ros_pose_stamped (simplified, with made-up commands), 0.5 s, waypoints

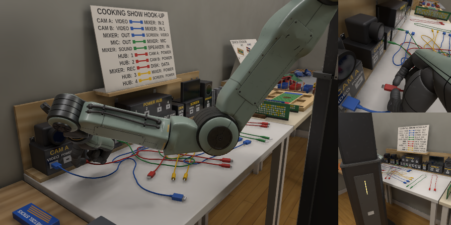R 592 -299 55, 26 -36 -90, -86 -51 -4, 0, tips 20 42 128, 25 68 131, 8 54 76, -13 51 67. Base. Camera 624 500 426, -33 -90 -27, -94 35 -1
pose: {position: {x: 0.5924, y: -0.2990, z: 0.0549}, orientation: {x: 0.845, y: -0.484, z: 0.209, w: 0.094}}
gripper: {position: 0.0000}
thumb: {thumb_x: 0.0200, thumb_y: 0.0417, thumb_z: 0.1282}
index: {index_x: 0.0246, index_y: 0.0680, index_z: 0.1313}
middle: {middle_x: 0.0079, middle_y: 0.0536, middle_z: 0.0762}
ring: {ring_x: -0.0134, ring_y: 0.0511, ring_z: 0.0671}
base: {forward: 0.0000, left: 0.0000, turn_left: 0.000}

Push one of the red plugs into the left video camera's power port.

pose: {position: {x: 0.6146, y: -0.3224, z: 0.0407}, orientation: {x: 0.814, y: -0.535, z: 0.202, w: 0.104}}
thumb: {thumb_x: 0.0254, thumb_y: 0.0635, thumb_z: 0.1147}
index: {index_x: 0.0295, index_y: 0.0468, index_z: 0.1157}
middle: {middle_x: 0.0079, middle_y: 0.0536, middle_z: 0.0761}
ring: {ring_x: -0.0134, ring_y: 0.0509, ring_z: 0.0677}
base: {forward: 0.0001, left: 0.0000, turn_left: 0.000}
